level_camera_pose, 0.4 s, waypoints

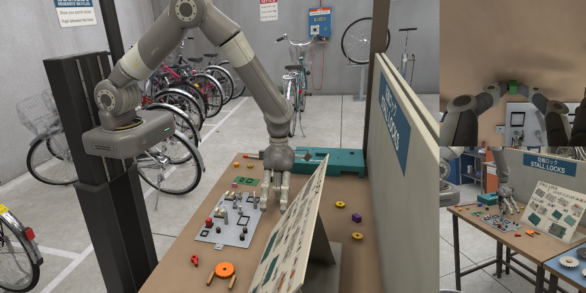R 146 570 925, -2 100 -7, -33 -7 -94, 14, tips 0 -21 176, 30 123 159, 0 16 178, -30 122 158. Base. Camera 599, -4 38 93, 99 10 0
R536642481498600493467493406014t500500500i500500500m500500500r500500500 B500500500

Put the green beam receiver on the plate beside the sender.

R536639482498600493467493406001t500506498i500487510m500491497r500487510
